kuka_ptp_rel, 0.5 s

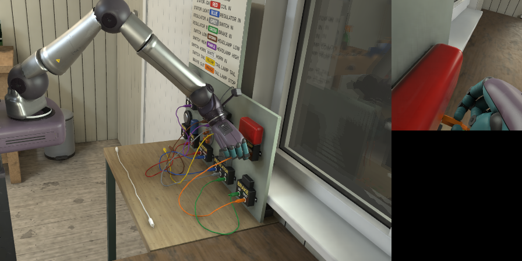R joints 40 51 15 81 100 -34 -45, 613 -391 207, 43 -5 -90, -11 -99 0, 0, tips 15 35 107, 19 55 108, 7 45 63, -10 43 56, -22 42 51. Torso joints 755. Base. Camera -84 -1220 742, 49 78 -39, 86 -50 7

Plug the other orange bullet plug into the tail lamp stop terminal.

PTP_REL {A1 -0.26, A2 0.73, A3 0.39, A4 -1.36, A5 0.60, A6 -0.65, A7 -0.86}
SET_base({forward -0.3, left 0.0, turn_left -0.05})
